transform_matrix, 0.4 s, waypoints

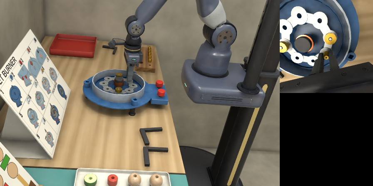R 414 46 89, 0 0 -100, 13 -99 0, 16. Base. Camera 486 1201 701, -9 -86 -51, -99 4 11
matrix: 0.992 0.126 0.001 0.414 0.126 -0.992 0.002 0.046 0.001 -0.002 -1.000 0.089; gripper: 0.016
base: 0.000 0.000 0.000

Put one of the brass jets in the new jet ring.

matrix: 0.992 0.126 0.001 0.414 0.126 -0.992 0.002 0.046 0.001 -0.002 -1.000 0.085; gripper: 0.000
